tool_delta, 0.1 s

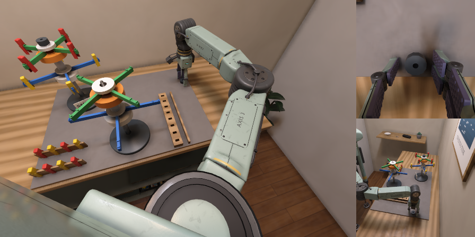R 27 504 631, 0 100 1, -29 -1 96, 53. Base. Camera 538, 0 81 59, 100 0 0

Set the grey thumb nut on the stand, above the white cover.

R500500500500500500462 B500500500
